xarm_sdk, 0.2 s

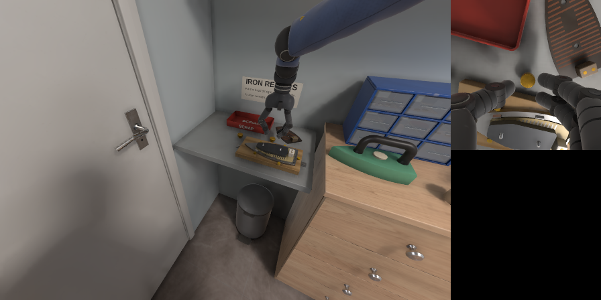R 800 -5 916, 0 0 -100, 6 -100 0, 31, tips 0 -27 177, 15 26 178, -15 26 178. Base. Camera 138 22 1301, 75 23 -62, 28 -96 0
arm.set_servo_cartesian([800.1, -5.1, 916.2, -179.9, 0.3, 3.3])
arm.set_gripper_position(171)
arm.move_thumb(0.0, -27.1, 176.5)
arm.move_index(15.2, 26.2, 178.2)
arm.move_middle(-15.2, 26.0, 178.2)
base.move(0.0, 0.0, 0.0)

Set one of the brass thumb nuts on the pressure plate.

arm.set_servo_cartesian([800.5, -3.1, 893.5, -179.8, 0.3, 6.8])
arm.set_gripper_position(174)
arm.move_thumb(0.0, -27.4, 176.6)
arm.move_index(15.2, 26.5, 178.3)
arm.move_middle(-15.2, 26.3, 178.4)
